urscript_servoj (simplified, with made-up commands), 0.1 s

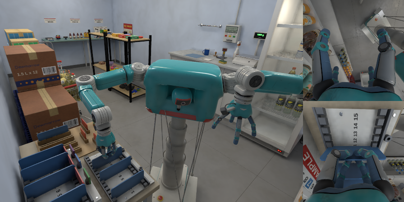R joints 69 59 -68 98 86 -84 -50, 480 -266 888, -1 3 -100, -21 98 3, 10, tips 0 -12 122, 12 0 123, 0 12 123, -12 0 123. L joints 92 72 -64 116 -70 98 -24, 389 251 1091, 0 0 -100, 0 -100 0, 126, tips 0 73 123, 73 0 123, 0 -73 123, -73 0 123. Torso joints 432. Base. Camera 1020 93 1485, -86 -24 -45, -29 96 3
right: servoj([1.1960, 1.0234, -1.1822, 1.7032, 1.4947, -1.4625, -0.8682])
right: rq_move(234)
right: set_thumb([0.000, -0.012, 0.122])
right: set_index([0.012, 0.000, 0.123])
right: set_middle([0.000, 0.012, 0.123])
right: set_ring([-0.012, 0.000, 0.123])
left: servoj([1.6138, 1.2602, -1.1168, 2.0227, -1.2141, 1.7095, -0.4142])
left: rq_move(0)
left: set_thumb([0.000, 0.073, 0.123])
left: set_index([0.073, 0.000, 0.123])
left: set_middle([0.000, -0.073, 0.123])
left: set_ring([-0.073, 0.000, 0.123])
set_torso([0.432])
set_base([0.000, 0.000, 0.0000])

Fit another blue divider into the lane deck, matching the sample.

right: servoj([1.2231, 1.0398, -1.1621, 1.7132, 1.5240, -1.4964, -0.8674])
right: rq_move(208)
right: set_thumb([0.000, -0.019, 0.123])
right: set_index([0.020, 0.000, 0.123])
right: set_middle([0.000, 0.019, 0.123])
right: set_ring([-0.019, 0.000, 0.123])
